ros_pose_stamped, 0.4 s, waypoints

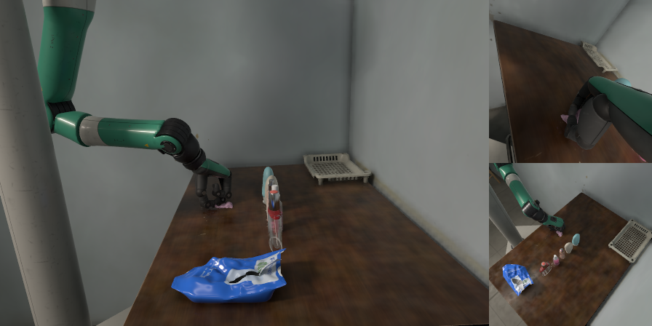R 288 -139 0, -1 0 -100, 100 -9 -1, 0, tips 24 46 134, 28 63 135, 9 55 79. Camera -293 -857 385, 68 69 -27, 70 -71 -5
pose: {position: {x: 0.2877, y: -0.1391, z: -0.0005}, orientation: {x: -0.738, y: -0.675, z: 0.003, w: 0.002}}
gripper: {position: 0.0000}
thumb: {thumb_x: 0.0239, thumb_y: 0.0461, thumb_z: 0.1335}
index: {index_x: 0.0280, index_y: 0.0633, index_z: 0.1353}
middle: {middle_x: 0.0089, middle_y: 0.0553, middle_z: 0.0791}

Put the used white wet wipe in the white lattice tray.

pose: {position: {x: 0.2887, y: -0.1389, z: 0.0044}, orientation: {x: -0.738, y: -0.675, z: -0.001, w: -0.001}}
thumb: {thumb_x: 0.0250, thumb_y: 0.0516, thumb_z: 0.1310}
index: {index_x: 0.0293, index_y: 0.0578, index_z: 0.1318}
middle: {middle_x: 0.0089, middle_y: 0.0563, middle_z: 0.0788}
